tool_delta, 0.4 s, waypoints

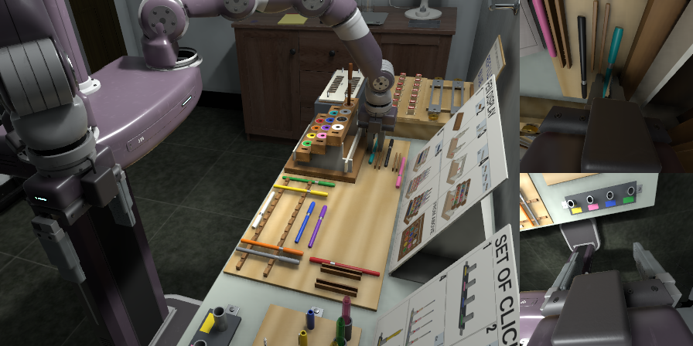R -234 365 402, 0 100 0, -35 0 -94, 94. L 280 637 1040, 6 99 15, -92 -1 38, 15. Base. Camera 1459, -4 56 83, 100 8 0

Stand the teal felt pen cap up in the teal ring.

R500500500 L499500494500500500485 B500500500
